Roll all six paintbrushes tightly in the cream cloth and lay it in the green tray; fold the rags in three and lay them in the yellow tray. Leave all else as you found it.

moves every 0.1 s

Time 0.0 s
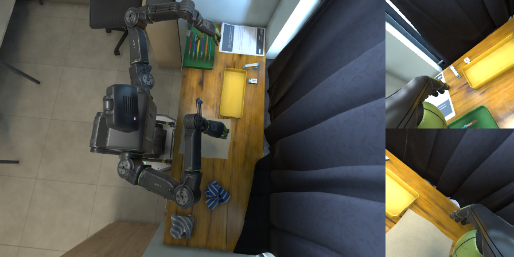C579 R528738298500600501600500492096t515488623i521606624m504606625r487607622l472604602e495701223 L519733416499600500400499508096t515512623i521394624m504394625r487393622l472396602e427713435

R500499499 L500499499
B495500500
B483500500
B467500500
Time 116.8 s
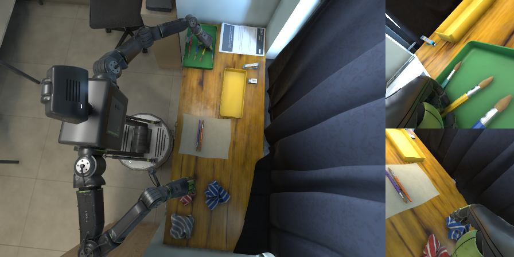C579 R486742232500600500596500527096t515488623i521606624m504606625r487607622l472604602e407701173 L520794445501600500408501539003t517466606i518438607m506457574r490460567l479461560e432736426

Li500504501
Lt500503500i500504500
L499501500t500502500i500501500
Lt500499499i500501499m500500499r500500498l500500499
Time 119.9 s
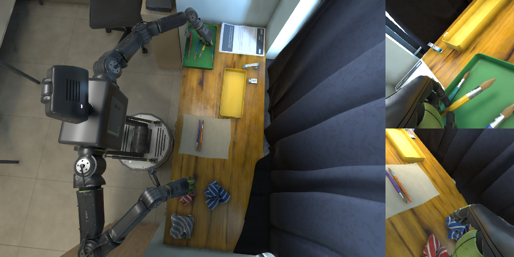C579 R486742232500600500596500527096t515488623i521606624m504606625r487607622l472604602e407701173 L520781445501600500408500539001t517465606i519443607m506455564r490459557l478459552e430731429

hold
hold
L499498494
L499496487
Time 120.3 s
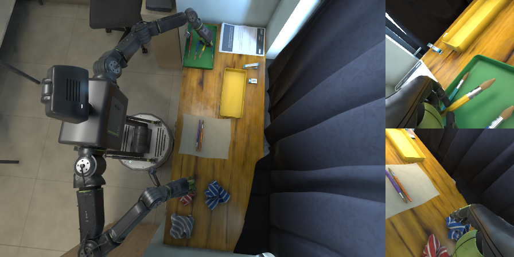C579 R486742232500600500596500527096t515488623i521606624m504606625r487607622l472604602e407701173 L520781443501600500408500539001t517465606i519443607m506455564r490459557l478459552e430732429

L498494480
L497493473
L497492466
L496493460
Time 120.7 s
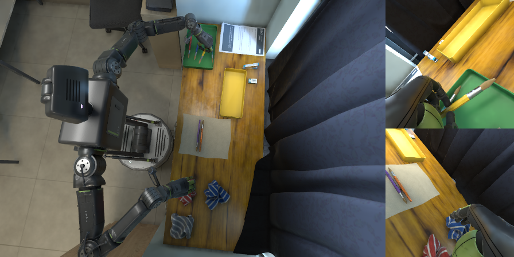C579 R486742232500600500596500527096t515488623i521606624m504606625r487607622l472604602e407701173 L519779431501600501408500539001t517465606i519443607m506455564r490459557l478459552e425731431

L496495457500498500500
L496497456499497500500
L497499456499497500500
L497500457500497500500
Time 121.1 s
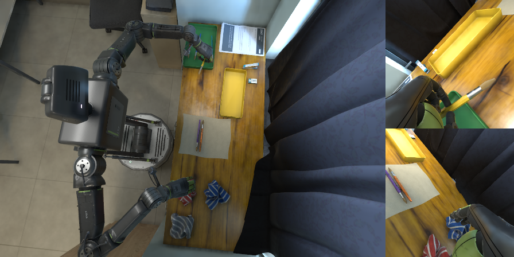C579 R486742232500600500596500527096t515488623i521606624m504606625r487607622l472604602e407701173 L518778412501600500407500535001t517465606i519443607m506455564r490459557l478459552e422731432

L497500456500497500500
L497500457499497500500
L497501457499497500500
L497500457500497500500
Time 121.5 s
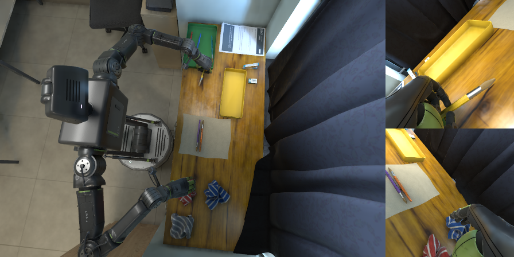C579 R486742232500600500596500527096t515488623i521606624m504606625r487607622l472604602e407701173 L517779396501600500405501532001t517465606i519443607m506455564r490459557l478459552e423735430

L496500456500498500500
L496500456500498500500
L497500457500497500500
L497500457500497500500
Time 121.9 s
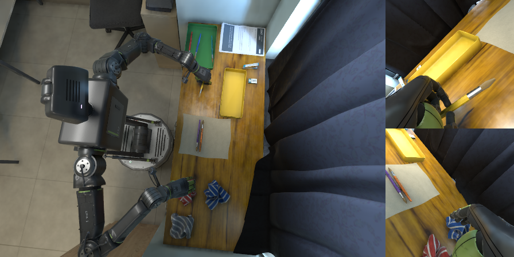C579 R486742232500600500596500527096t515488623i521606624m504606625r487607622l472604602e407701173 L516779375500600500404500528001t517465606i519443607m506455564r490459557l478459552e429742424

L497501457500497500500
L496501456500497500500
L496500456499497500500
L496500457500497500500
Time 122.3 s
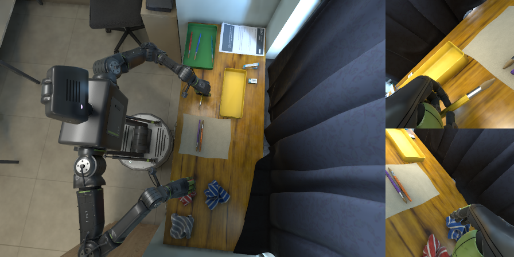C579 R486742232500600500596500527096t515488623i521606624m504606625r487607622l472604602e407701173 L515780356500600500403500523001t517465606i519443607m506455564r490459557l478459552e436750414

L496501458500497500500
L497501457500498500500
L497500457500498500500
L496500457500497500500
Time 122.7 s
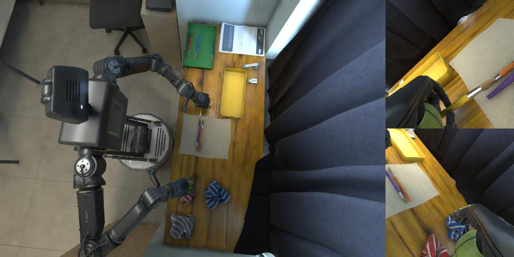C579 R486742231500600500596500527096t515488623i521606624m504606625r487607622l472604602e407701173 L513780337500600500402500519001t517465606i519443607m506455564r490459557l478459552e444757401

L496500458500497500500e516508467
L496501458500497500500e515506466
L497501458500497500500e514506464
L496502457499497500500e512506463
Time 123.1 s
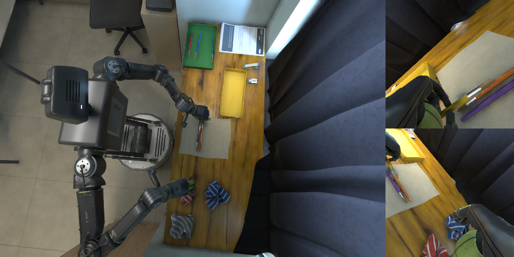C579 R486742231500600500596500527096t515488623i521606624m504606625r487607622l472604602e407701173 L512781321500600500401500515001t517465606i519443607m506455564r490459557l478459552e451760386

L496503458
L496507460500498500500
L497511467
L497513474
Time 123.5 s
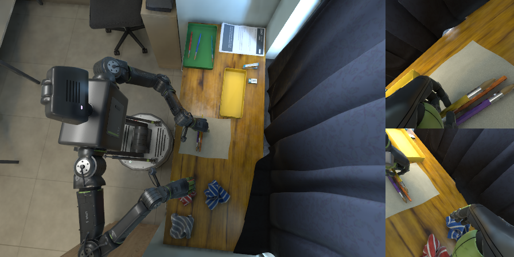C579 R486742231500600500596500527096t515488623i521606624m504606625r487607622l472604602e407701173 L511784303499600500401499512001t517465606i519443607m506455564r490459557l478459552e454762371

L498511482
L498508488
L498504494
hold
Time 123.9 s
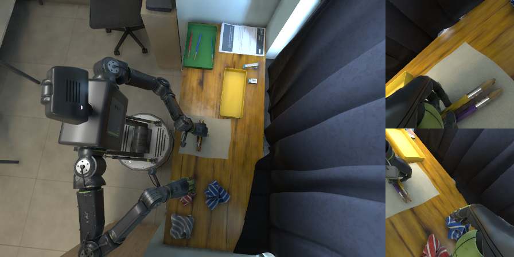C579 R486742231500600500596500527096t515488623i521606624m504606625r487607622l472604602e407701173 L511788297500600500401500512001t517465606i519443607m506455564r490459557l478459552e453763366

hold
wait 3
L500499503
hold
hold
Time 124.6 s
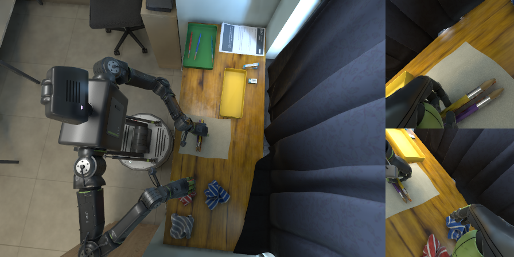C579 R486742231500600500596500527096t515488623i521606624m504606625r487607622l472604602e407701173 L511788298500600500401500512001t517465606i519443607m506455564r490459557l478459552e453763367

hold
L499500501
L499502501
L499504500
L499505500
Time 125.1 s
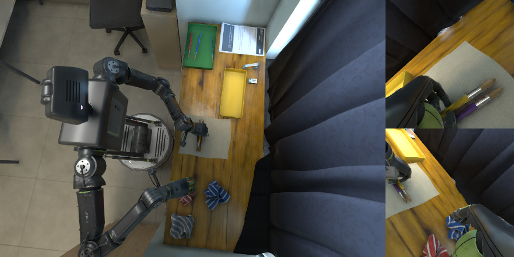C579 R486742231500600500596500527096t515488623i521606624m504606625r487607622l472604602e407701173 L511789298500600500401500512001t517465606i519443607m506455564r490459557l478459552e453763367

L499504500
L499503501
hold
hold
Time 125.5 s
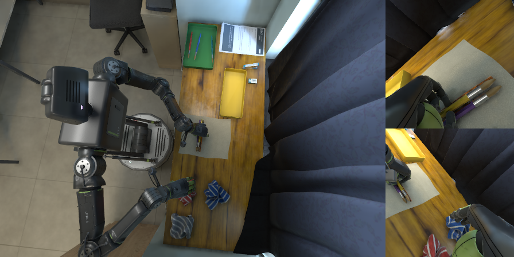C579 R486742231500600500596500527096t515488623i521606624m504606625r487607622l472604602e407701173 L511791298500600500401500512001t517465606i519443607m506455564r490459557l478459552e452764367

hold
Lt500498499i500502499
Lt500499500i500501500
Lt500502500i500498500
Lt500505502i499496500
Lt500505500i499495499
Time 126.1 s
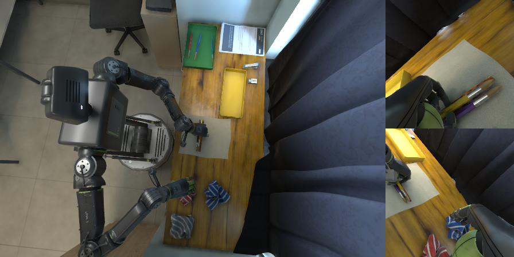C579 R486742231500600500596500527096t515488623i521606624m504606625r487607622l472604602e407701173 L511791298500600500401500512004t517467606i518441607m506455564r490459557l478459552e452764367

Li499496500m500500502r500500501l500500501
Lr500500502
Li500498501m500501505r500500503l501502503
Lm500500505r500500504l500501502
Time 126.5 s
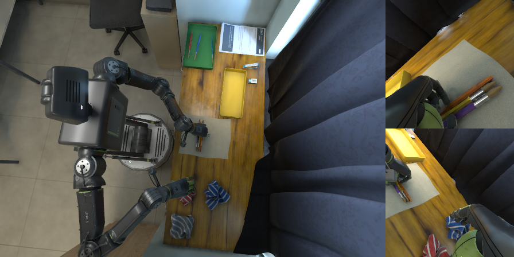C579 R486742231500600500596500527096t515488623i521606624m504606625r487607622l472604602e407701173 L511791298500600500401500512009t517471606i518436607m506456567r490459559l478459554e452764367

Lm500500506r500500504
Lm500500504l500500502
Lm500501503r500500502
Lr500500502
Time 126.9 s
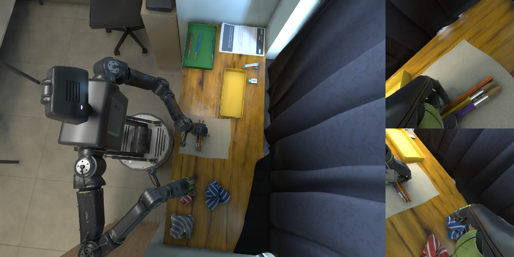C579 R486742231500600500596500527096t515488623i521606624m504606625r487607622l472604602e407701173 L511791298500600500401500512010t517471606i518435608m506456573r490459563l478460556e452764367

L500496501m500500501l501500502
L500489501
L499481502r500501501
L499474504l500500501
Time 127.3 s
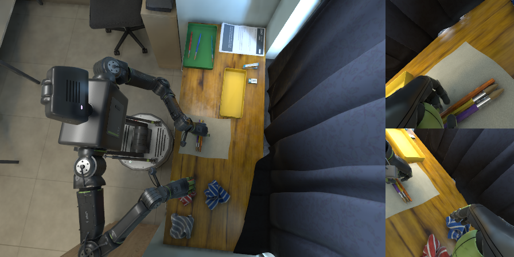C579 R486742231500600500596500527096t515488623i521606624m504606625r487607622l472604602e407701173 L511787298500600500401500512010t517471606i518435608m506457574r490459565l479460558e453763366

L499474514r500501501
L499479531e502494524
L498487543500501500500e496496537
L498493548e491497541
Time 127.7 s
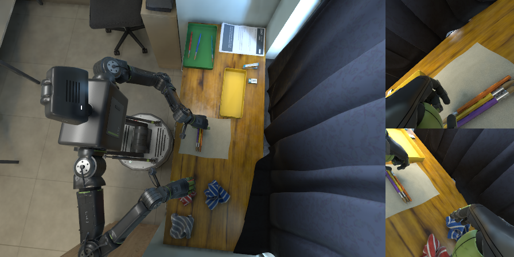C579 R486742231500600500596500527096t515488623i521606624m504606625r487607622l472604602e407701173 L511778309500600500401500513010t517471606i518435608m506457574r490460566l478460559e454761375

L498498548500501500500
L498498548500501500500
L498498548500501500500
L498498548500501500500
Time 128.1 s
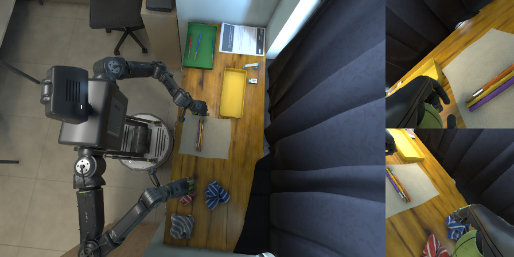C579 R486742231500600500596500527096t515488623i521606624m504606625r487607622l472604602e407701173 L510778330500600500401500514010t517471606i518435608m506457574r490460566l478460559e447759393

L498499548
L498498548500501500500
L498498547
L498498548500501500500
